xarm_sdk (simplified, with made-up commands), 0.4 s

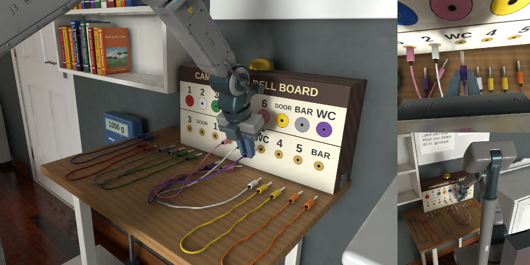R 739 -10 79, 42 8 -90, 18 -98 -1, 12. Camera 161 -542 394, 58 75 -32, 79 -61 1
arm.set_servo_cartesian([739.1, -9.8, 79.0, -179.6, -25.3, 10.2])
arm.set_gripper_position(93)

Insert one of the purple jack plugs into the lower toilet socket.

arm.set_servo_cartesian([748.4, -7.3, 73.8, -179.8, -25.4, 10.2])
arm.set_gripper_position(1)
